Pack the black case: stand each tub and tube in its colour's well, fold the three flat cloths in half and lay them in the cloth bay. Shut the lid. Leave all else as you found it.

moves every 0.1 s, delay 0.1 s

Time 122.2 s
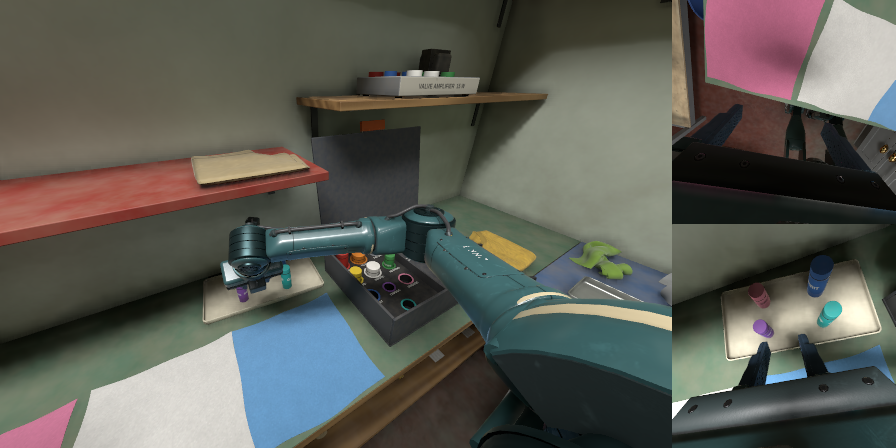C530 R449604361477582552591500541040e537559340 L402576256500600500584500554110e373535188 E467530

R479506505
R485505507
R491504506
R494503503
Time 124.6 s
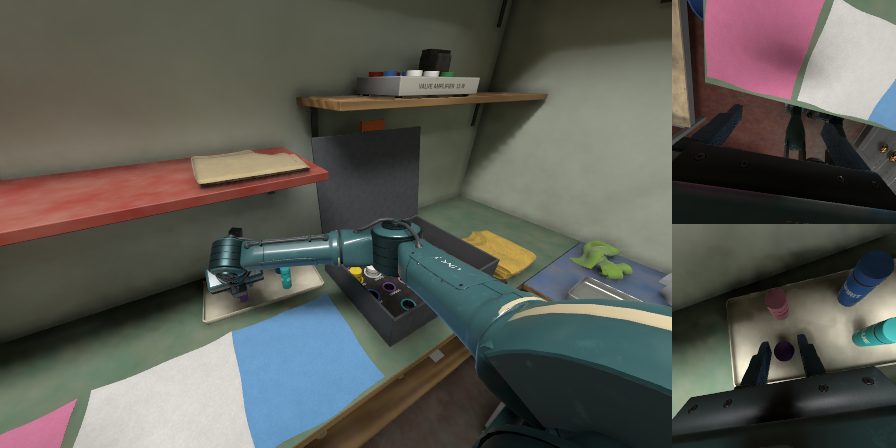C530 R439614368476582552591500541034e527563337 L402576256500600500584500554110e373535188 E467530

R500500500500500500494
R500500500500500500494
R500500500500500500494
R500500500500500500494
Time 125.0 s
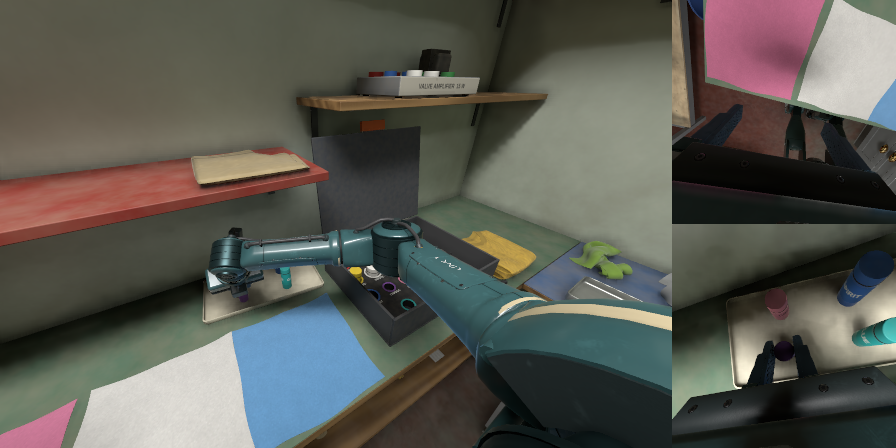C530 R439614368476582552591500541024e527563337 L402576256500600500584500554110e373535188 E467530

hold
R500500500500500500494
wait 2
R500498500
R500496500
R501493497
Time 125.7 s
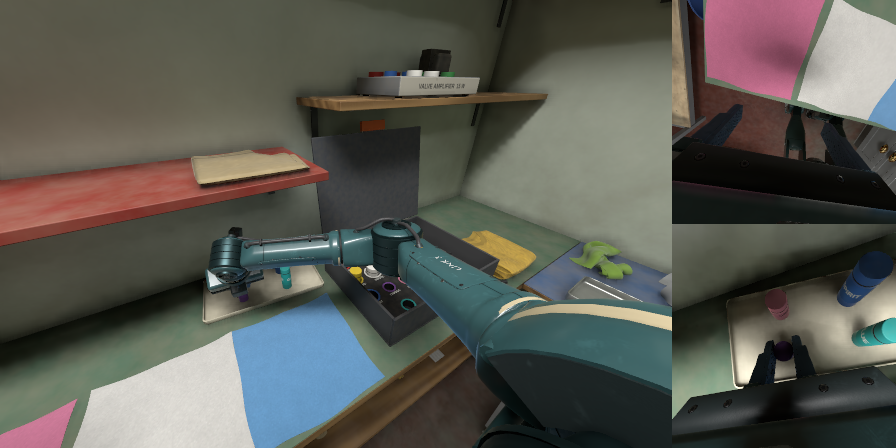C530 R439613368476582552591500541023e527563337 L402576256500600500584500554110e373535188 E467530

R503491493
R507489487
R511489480
R515490475
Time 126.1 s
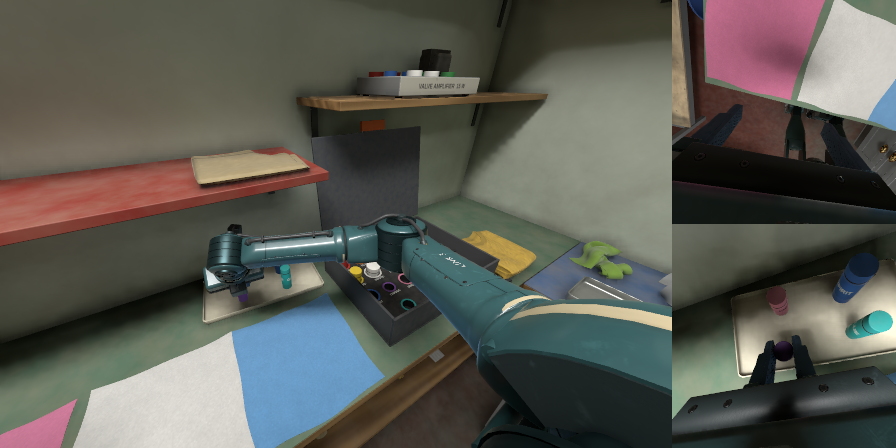C530 R442609362476582552591500542023e530561338 L402576256500600500584500554110e373535188 E467530

R519491473
R525490476
R531490482
R536489488
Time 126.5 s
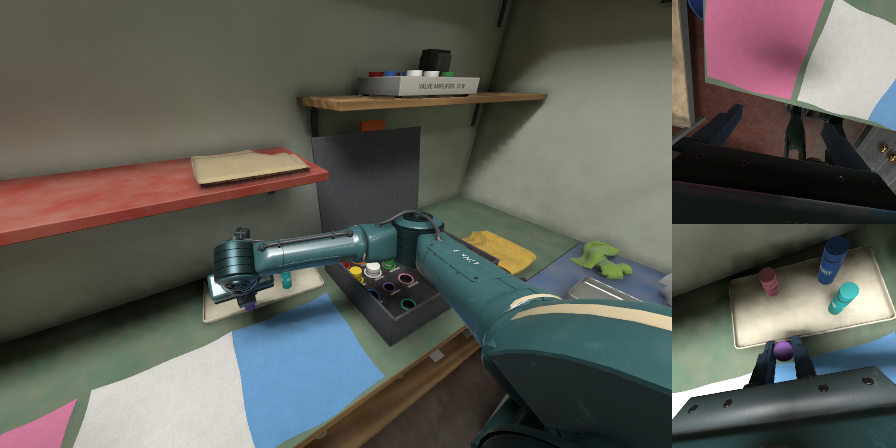C530 R452604352476582552591500542023e539560340 L402576256500600500584500554110e373535188 E467530

R540488492
R542488494
R543488496
R543488498
